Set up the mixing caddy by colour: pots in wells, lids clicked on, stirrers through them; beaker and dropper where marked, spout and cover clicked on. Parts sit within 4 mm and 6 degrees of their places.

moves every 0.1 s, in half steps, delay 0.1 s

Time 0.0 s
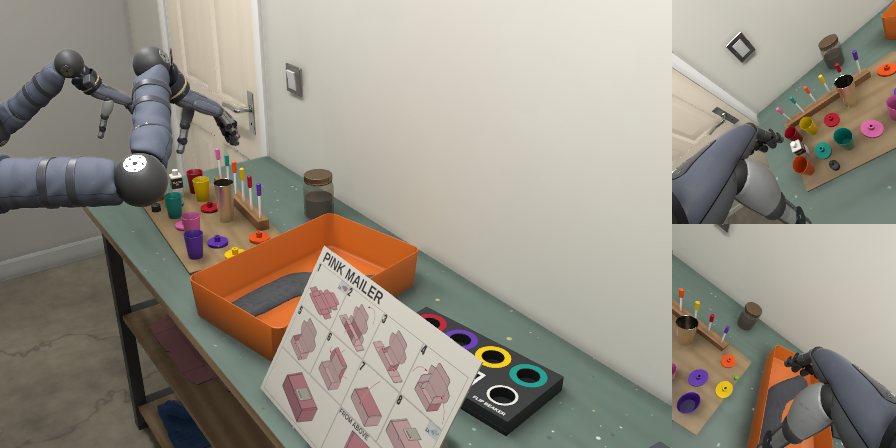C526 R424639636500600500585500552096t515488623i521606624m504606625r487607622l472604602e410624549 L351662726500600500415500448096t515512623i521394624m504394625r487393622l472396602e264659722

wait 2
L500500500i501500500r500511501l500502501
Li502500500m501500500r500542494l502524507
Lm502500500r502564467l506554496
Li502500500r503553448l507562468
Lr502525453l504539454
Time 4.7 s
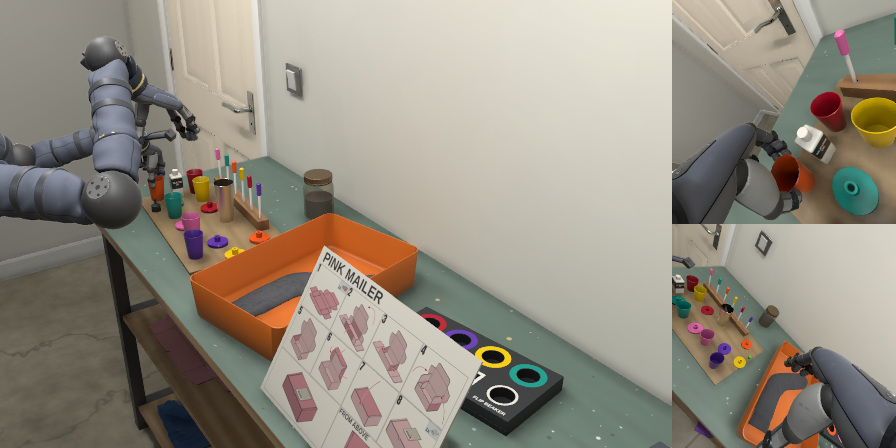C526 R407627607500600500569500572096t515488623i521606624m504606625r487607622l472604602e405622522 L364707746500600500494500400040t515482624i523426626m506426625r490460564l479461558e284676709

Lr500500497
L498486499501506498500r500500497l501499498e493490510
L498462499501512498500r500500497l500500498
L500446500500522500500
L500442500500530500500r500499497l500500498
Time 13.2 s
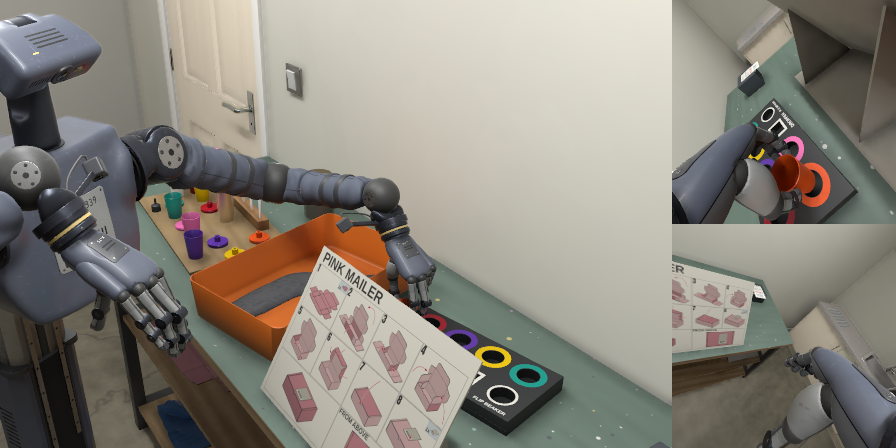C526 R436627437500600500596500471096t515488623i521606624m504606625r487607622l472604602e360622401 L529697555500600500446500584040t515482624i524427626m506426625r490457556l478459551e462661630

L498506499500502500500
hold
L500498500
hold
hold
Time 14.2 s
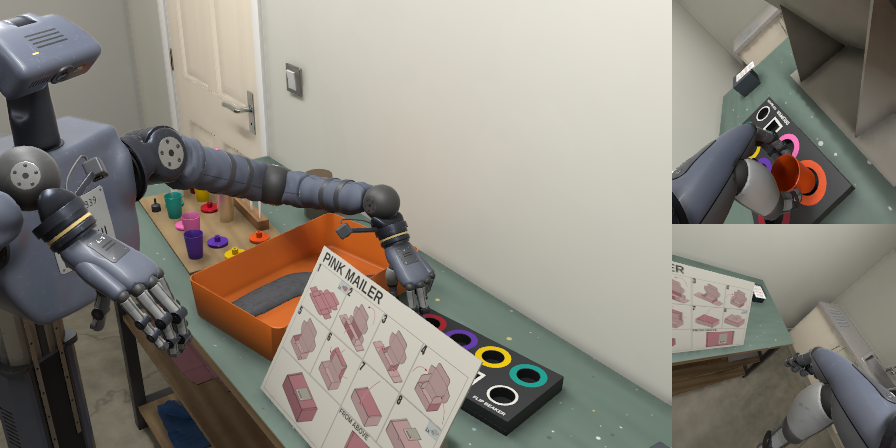C526 R436627437500600500596500471096t515488623i521606624m504606625r487607622l472604602e360622401 L529700555500600500448500585040t515482624i524427626m506426625r490457556l478459551e461663630

L500524500
L500520500
L498516499
hold
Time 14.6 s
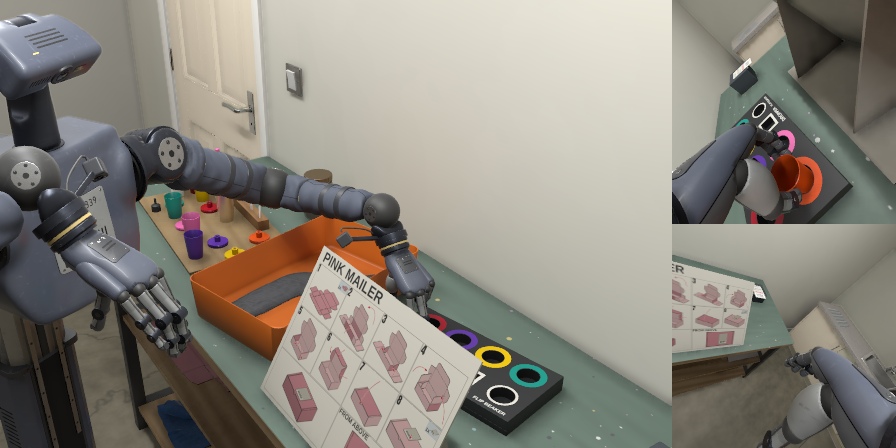C526 R436627437500600500596500471096t515488623i521606624m504606625r487607622l472604602e360622401 L529705555500600500448500585040t515482624i524427626m506426625r490457556l478459551e460664630

L500502500t500488498i499507498m500505499
hold
hold
Lt500491498i499505499m500504499
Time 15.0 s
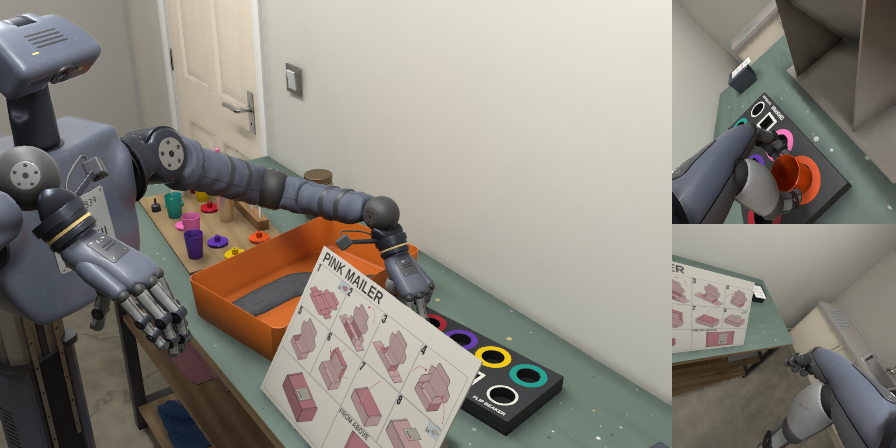C526 R436627437500600500596500471096t515488623i521606624m504606625r487607622l472604602e360622401 L529706555500600500448500585040t515482624i524427625m506426626r490457556l478459551e460665630

L500498500t500497500i500502500m500501500
Lt500501500i500499500m500499500
Lt500502500i500498500m500498500
Lt500503500i500496500m500496500
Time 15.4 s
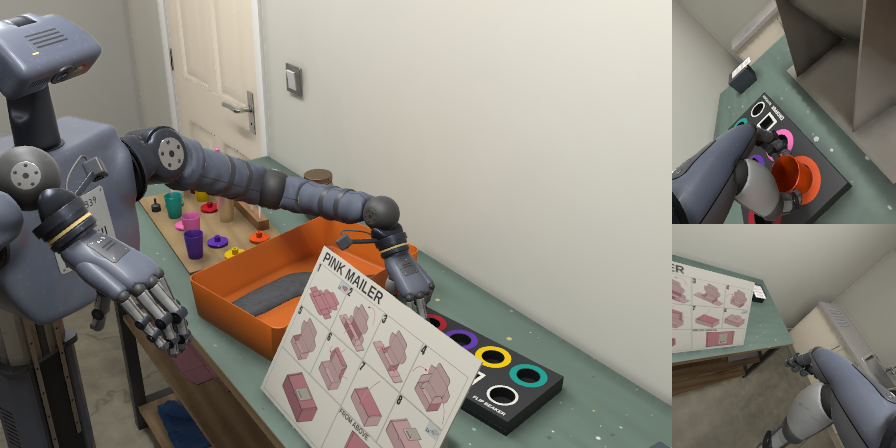C526 R436627437500600500596500471096t515488623i521606624m504606625r487607622l472604602e360622401 L529706555500600500448500585043t515483624i524426625m506425626r490457556l478459551e460665630

Lt500504500i500496500m500495500
Li500495500m500495500r500502503l500500503
L500496500t500502500r500502506l500501503
L500474500r500501504l501502506
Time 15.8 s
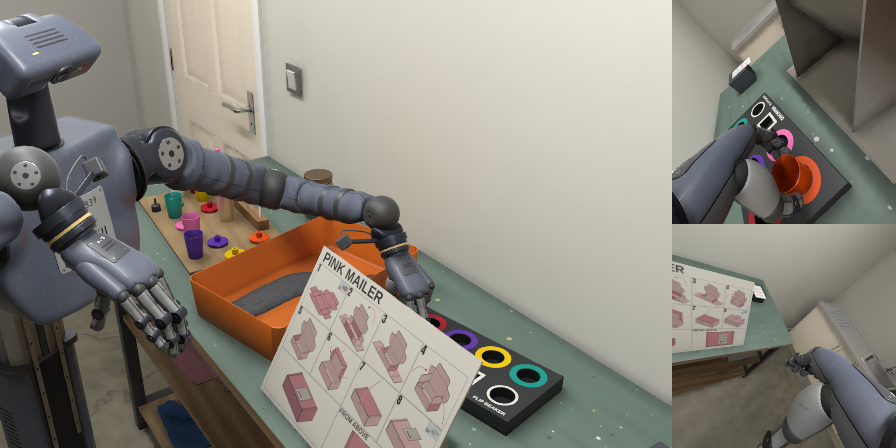C526 R436627437500600500596500471096t515488623i521606624m504606625r487607622l472604602e360622401 L529706555500600500448500585051t515487624i524421625m506420626r490458557l478459552e460665630

L498450499500502500500r500500503
L492426499r500500502l500500503
L483414495500504500500l500500502
L472420490500504500500r500500502
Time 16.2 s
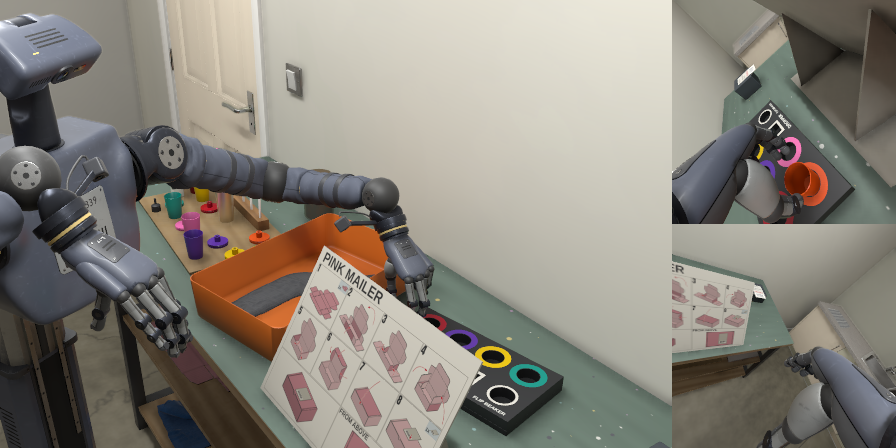C526 R436627437500600500596500471096t515488623i521606624m504606625r487607622l472604602e360622401 L528693555500600500449500586053t515487624i524420625m506419626r490459562l478460557e461661631

L462442486502504501500t500502500i500497500m500498500r500500502
L462468486r500500502l501500501
L470486489r500500502
L483496495
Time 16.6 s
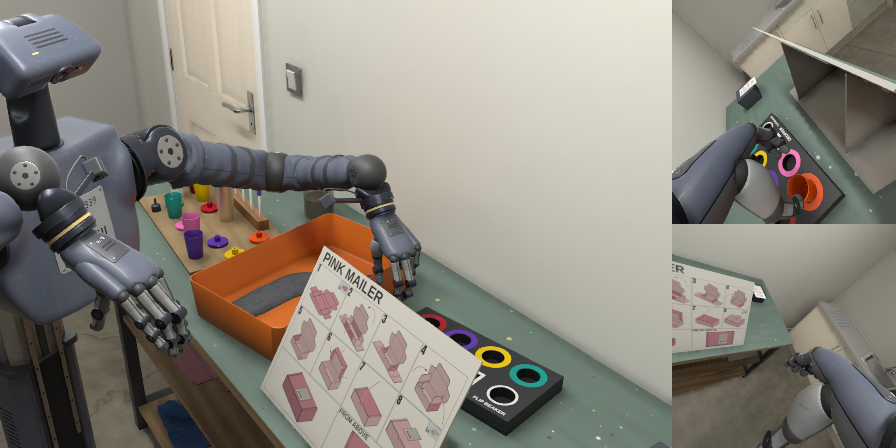C526 R436627437500600500596500471096t515488623i521606624m504606625r487607622l472604602e360622401 L520683552500600501451500587056t515489624i524417625m506418626r490459564l479461559e462656633

Lr500501501
L500500500r500501501
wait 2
B500500501
B500500503
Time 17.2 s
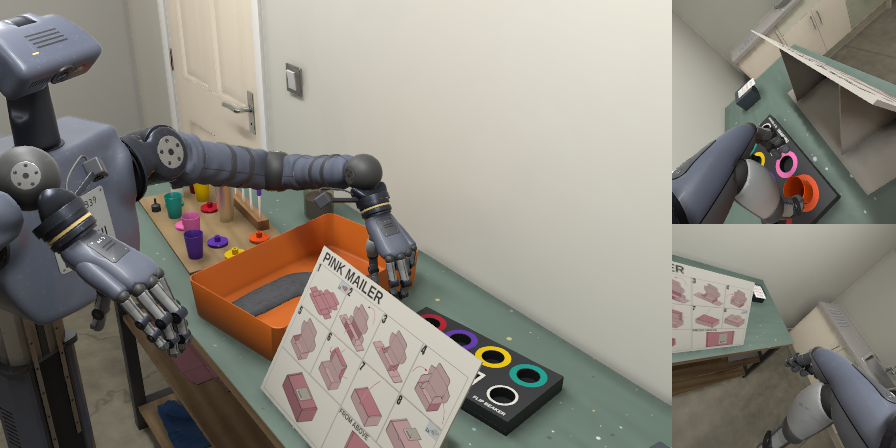C526 R436627437500600500596500471096t515488623i521606624m504606625r487607622l472604602e360622401 L519682551500600500451499587057t515489624i524417625m506417626r490460566l479461559e462656633

B500500506
B500500509
B500500511
B500500512
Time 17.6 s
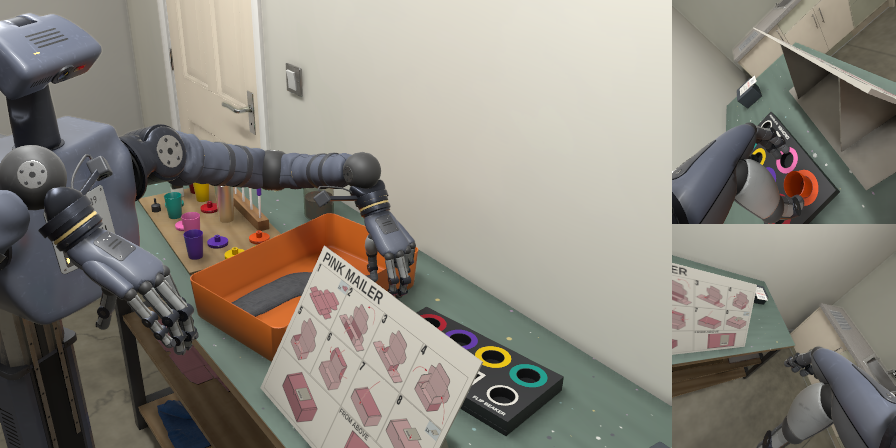C526 R438627438500600500596500473096t515488623i521606624m504606625r487607622l472604602e362622401 L519682554500600501449499586057t515489624i524417625m506417626r490460566l479461559e461656635

B500500514
B500500515
B500500516
B500500517
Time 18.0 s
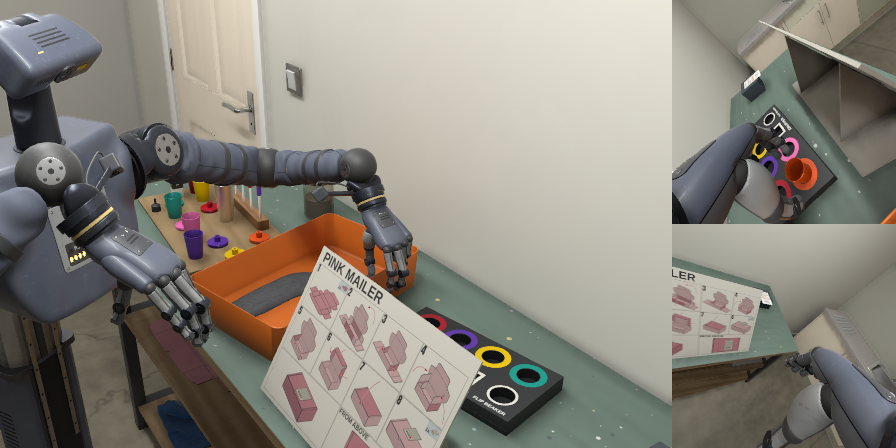C526 R442627442500600500597500477096t515488623i521606624m504606625r487607622l472604602e367622401 L518682561500600500445500584057t515489624i524417625m506417626r490460566l479461559e457656639

B500500517
B500500517
B500500516
B500500515
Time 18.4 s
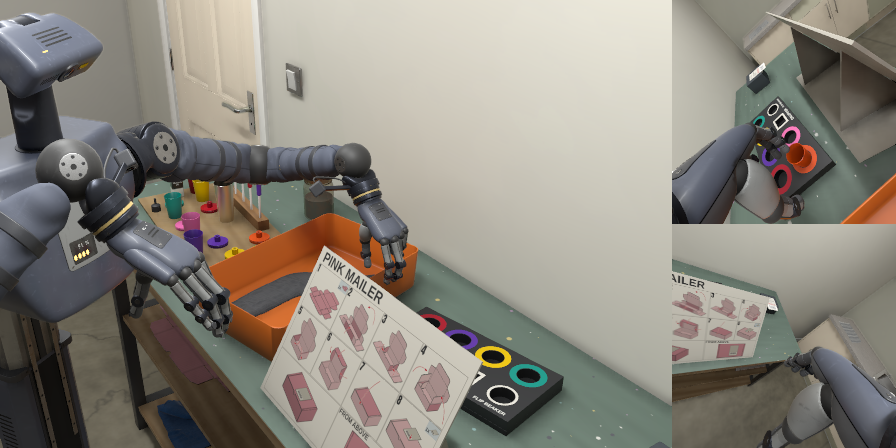C526 R447627446500600500598500482096t515488623i521606624m504606625r487607622l472604602e375622401 L517682569500600500441500581057t515489624i524417625m506417626r490460566l479461559e451656643

B500500514
B500500513
B500500511
B500500509
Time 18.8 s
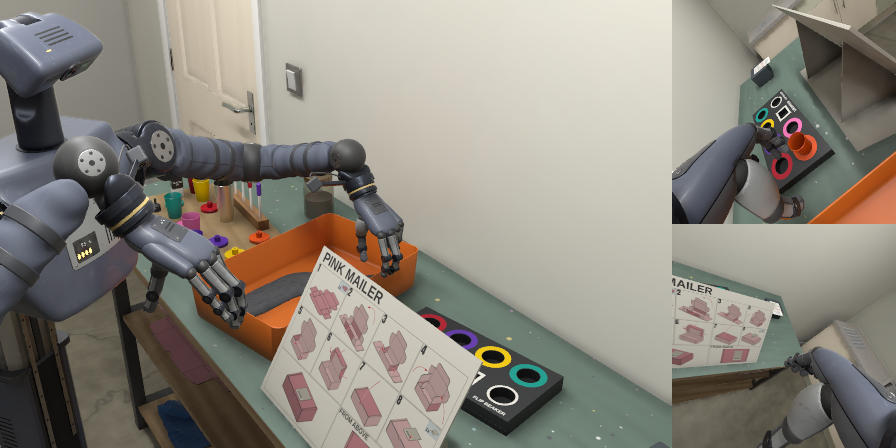C526 R451627449500600500599500486096t515488623i521606624m504606625r487607622l472604602e381622402 L515682575500600500438500578057t515489624i524417625m506417626r490460566l479461559e447656647

B500500507
B500500505
hold
hold
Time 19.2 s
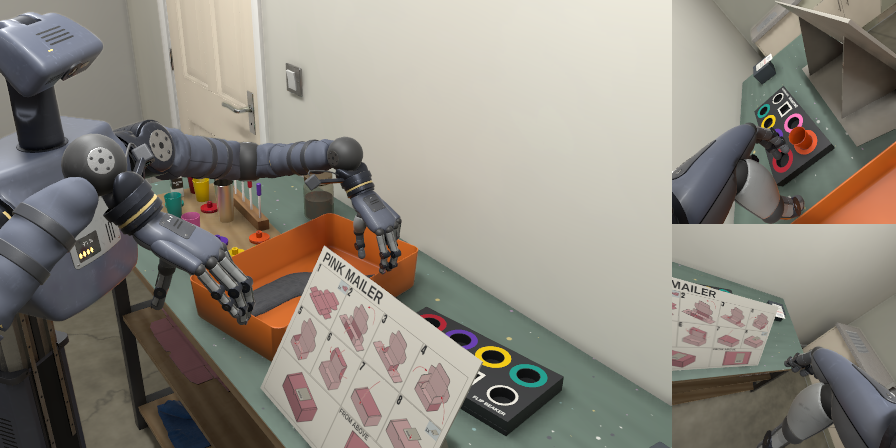C526 R453627451500600500599500488096t515488623i521606624m504606625r487607622l472604602e384622402 L514682578500600500436500577057t515489624i524417625m506417626r490460566l479461559e444656649

B500500500
B500500501
B500500502
B500500503
B500500503
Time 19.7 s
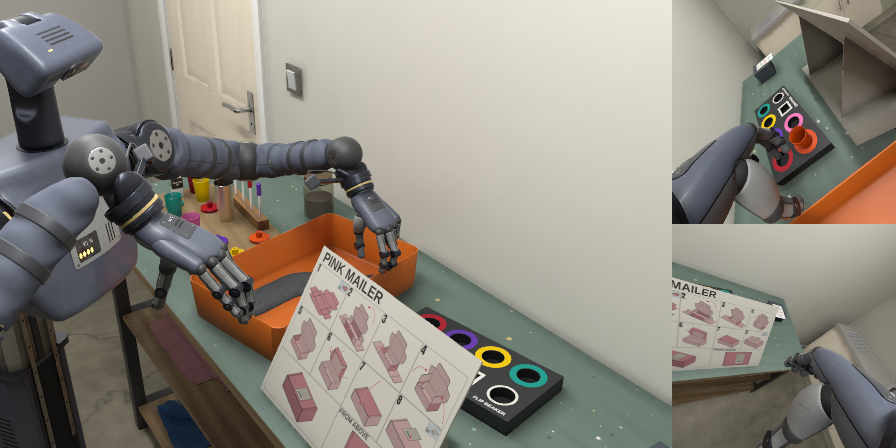C526 R453627451500600500599500489096t515488623i521606624m504606625r487607622l472604602e384622402 L514682579500600500436499577057t515489624i524417625m506417626r490460566l479461559e444656649

B500500504
B500500505
B500500505
B500500505
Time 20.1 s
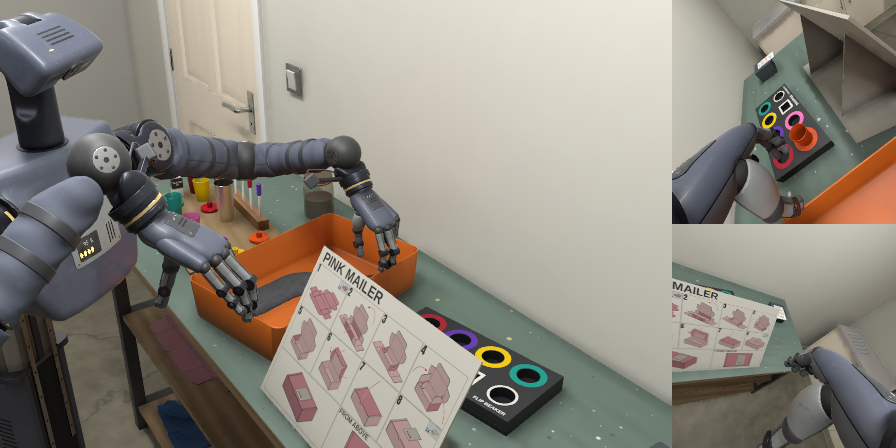C526 R454627452500600500599500490096t515488623i521606624m504606625r487607622l472604602e386622402 L514682580500600500435500576057t515489624i524417625m506417626r490460566l479461559e443656650

B500500505
B500500506
B500500507
B500500507
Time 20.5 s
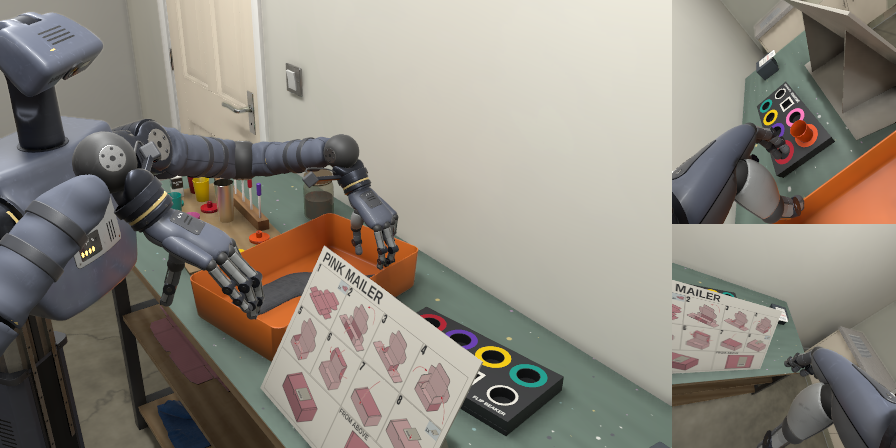C526 R455627454500600500600500491096t515488623i521606624m504606625r487607622l472604602e388622403 L513682583500600500434500575057t515489624i524417625m506417626r490460566l479461559e441656651

B500500507
B500500508
B500500509
B500500508
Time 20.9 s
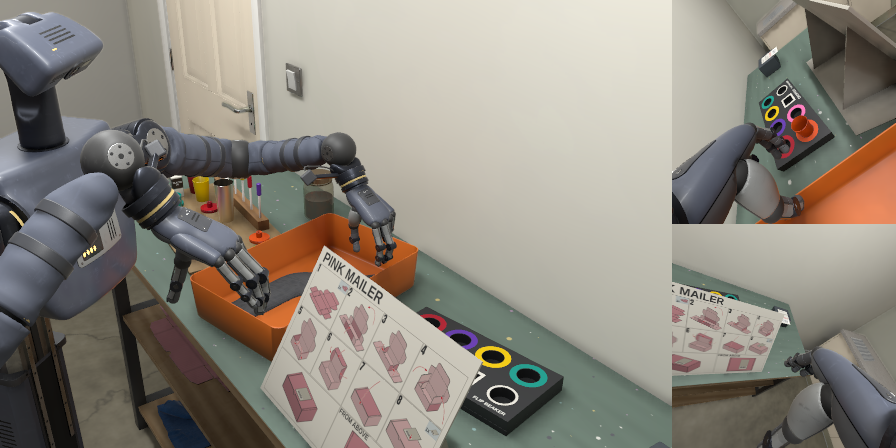C526 R457627456500600500600500494096t515488623i521606624m504606625r487607622l472604602e391622403 L512682586500600500432500574057t515489624i524417625m506417626r490460566l479461559e438656653

B500500508
B500500508
B500500509
B500500509
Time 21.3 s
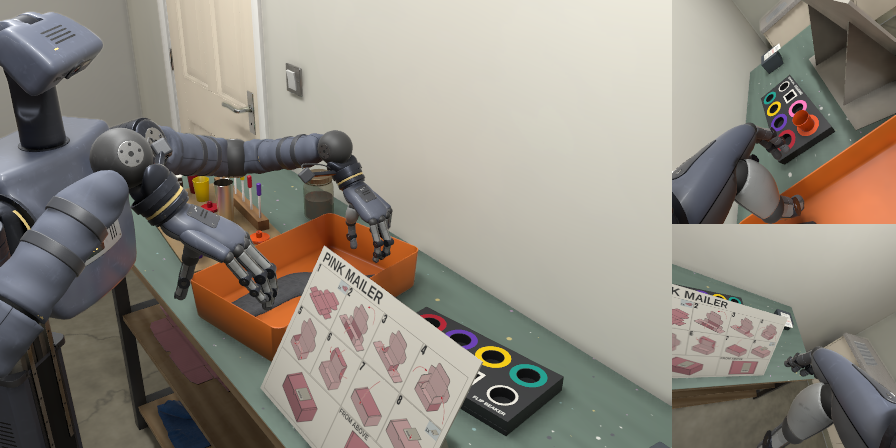C526 R459627458500600500600500496096t515488623i521606624m504606625r487607622l472604602e395622404 L511682590500600500430500572057t515489624i524417625m506417626r490460566l479461559e435656655

B500500509
B500500509
B500500509
B500500509
